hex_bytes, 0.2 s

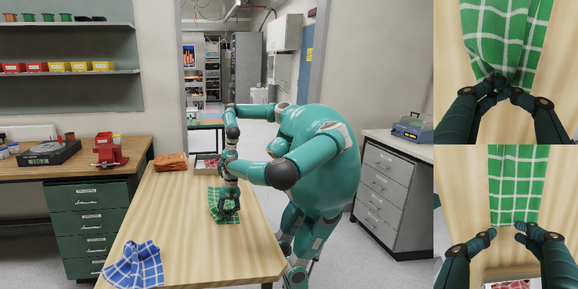R 44 579 1208, -14 99 -2, -98 -14 -13, 30, tips 0 -24 146, 12 23 147, -12 23 147. L 39 636 919, -7 100 0, 99 7 13, 0, tips 0 3 141, 12 -7 144, -12 -2 143. Base. Camera 668, -1 32 95, 100 2 0

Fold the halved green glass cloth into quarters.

800800800800800800C3F8008008008008008008008008008017E37B57C780181BFFF80080080080080E7F9800800800800800800
